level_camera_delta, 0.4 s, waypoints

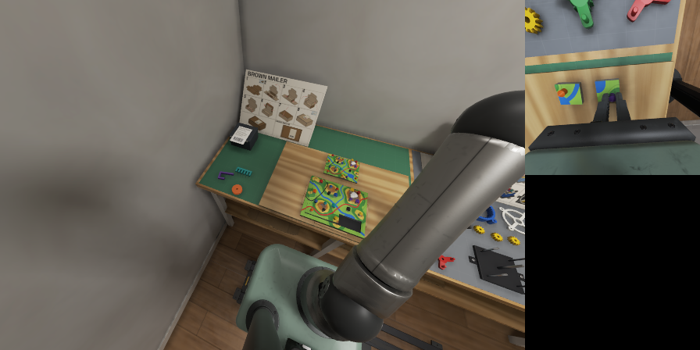R 552 681 208, 0 100 0, -37 0 -93, 12. Base. Camera 724, 0 84 55, 100 0 0

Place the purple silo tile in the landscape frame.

R491468501500500500488 B500500500
